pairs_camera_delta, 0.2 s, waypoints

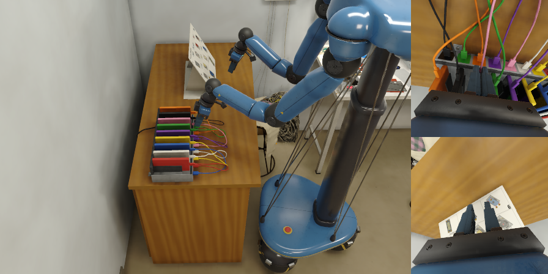R 146 -375 1878, -25 61 75, -43 63 -65, 23. L -38 -68 1649, -33 70 64, 1 68 -74, 6. Base. Camera 1915, -1 -73 -68

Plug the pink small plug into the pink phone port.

R: position x=-1 y=+0 z=+0 rotation rx=+0.0 ry=+0.0 rz=-0.1 | L: position x=-9 y=+0 z=+0 rotation rx=+0.2 ry=-0.7 rz=+0.7 grip=-6
